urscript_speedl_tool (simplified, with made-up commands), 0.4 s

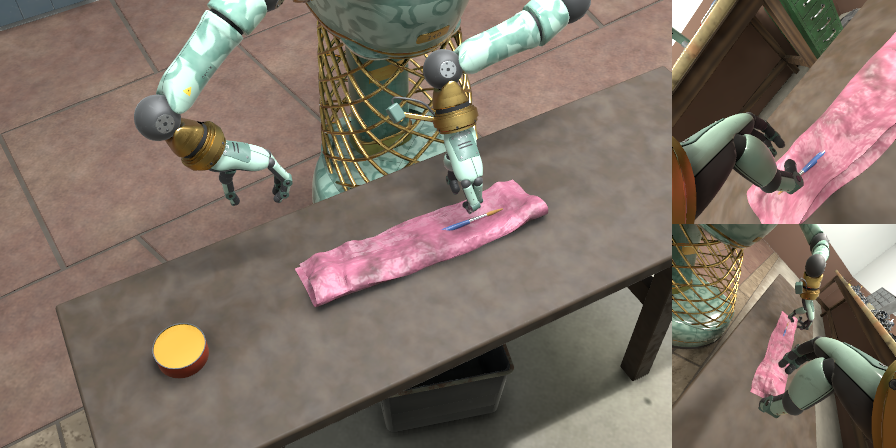R -173 819 766, 0 100 -1, 98 0 18, 46, tips 13 10 105, 18 68 105, 3 68 105. L 123 911 819, 0 100 1, -37 0 93, 11, tips 14 -23 91, 14 -57 91, 5 -37 63. Camera 1432, -6 76 65, 100 7 0

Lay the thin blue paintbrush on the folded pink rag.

right: speedl(in_tool([0.000, 0.000, 0.000, 0.00, 0.00, 0.00]), a=5)
right: rq_move(109)
right: set_thumb([0.000, 0.000, 0.000])
right: set_index([0.000, 0.000, 0.000])
right: set_middle([0.000, 0.000, 0.000])
left: speedl(in_tool([-0.009, -0.002, 0.085, 0.00, 0.01, 0.00]), a=5)
left: rq_move(226)
left: set_thumb([-0.001, -0.003, 0.000])
left: set_index([0.000, 0.007, -0.001])
left: set_middle([0.000, 0.000, -0.003])
